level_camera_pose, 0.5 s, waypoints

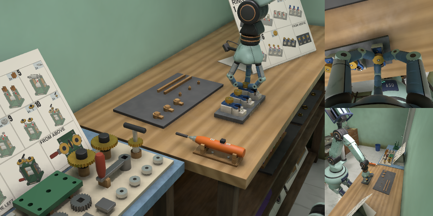R 264 535 1187, -1 100 0, 97 1 24, 22, tips 0 -20 133, 14 11 133, -18 7 132. Base. Camera 584, -1 46 89, 100 2 0
R566634547499600500597501524022t500500500i500500500m500500500 B500500500

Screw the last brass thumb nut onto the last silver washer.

R566634546499600500597501524028t500497499i504502500m499502500
